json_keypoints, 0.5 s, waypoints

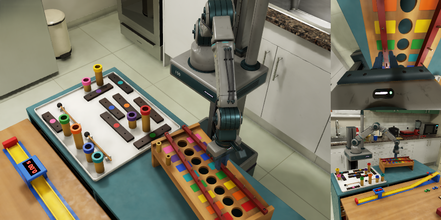R 444 450 153, 0 0 -100, 99 -14 0, 18. Base. Camera 1128 944 1181, -48 -55 -68, -75 66 0
{"arm": {"points": [443.7, 449.6, 272.6, 425.1, 452.3, 152.6, 462.7, 446.8, 152.6]}, "base": [0.0, 0.0, 0.000]}

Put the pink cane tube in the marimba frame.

{"arm": {"points": [443.5, 448.4, 290.4, 422.0, 451.5, 170.4, 465.5, 445.1, 170.5]}, "base": [-0.1, 0.0, 0.000]}
